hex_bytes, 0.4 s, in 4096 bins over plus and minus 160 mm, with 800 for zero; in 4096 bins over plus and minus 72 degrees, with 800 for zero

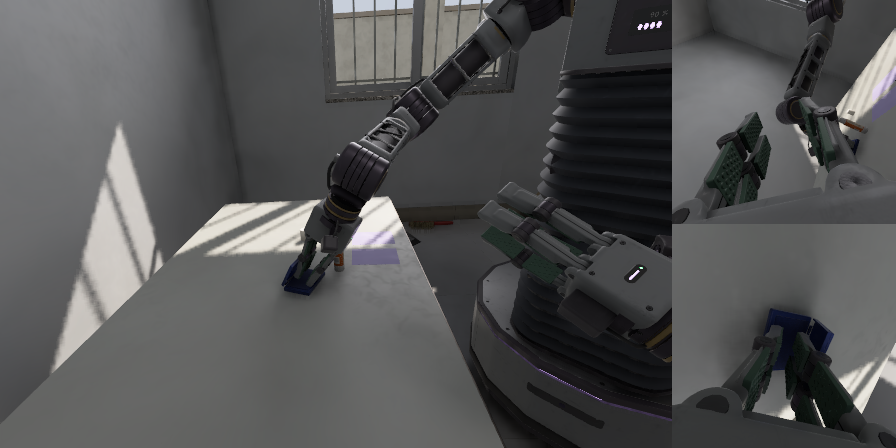R -68 323 538, -44 88 18, -81 -48 33, 16. L 191 147 334, -53 -29 80, 38 76 53, 46. Camera 358, -2 39 92, 100 5 0

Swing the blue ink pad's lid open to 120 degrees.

8058B18028007F47FAA327E68007C180B826820963
